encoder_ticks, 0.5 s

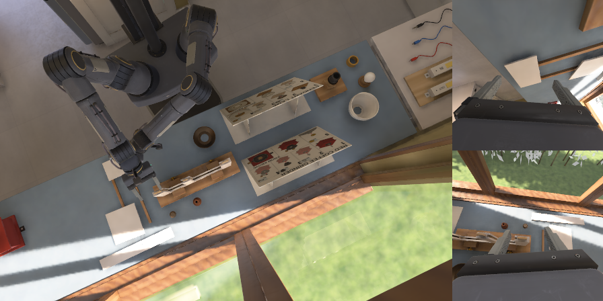R joints -21 13 -37 111 -28 13 3, 531 -349 310, 65 -13 -75, -2 -99 15, 72. L joints -38 85 33 68 133 -30 -39, 324 -379 100, -5 -53 -85, 87 -45 22, 110. Torso joints 588. Base. Camera 704 -101 1520, -12 7 -99, 56 83 0
1807,2194,1631,3306,1727,2199,2088,72,1614,3016,2421,2824,3563,1706,1605,110,588,0,0,2048

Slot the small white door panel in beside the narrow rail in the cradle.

1841,2191,1709,3160,1793,2420,1979,72,1538,3147,2447,2623,3654,1693,1746,110,589,0,0,2048
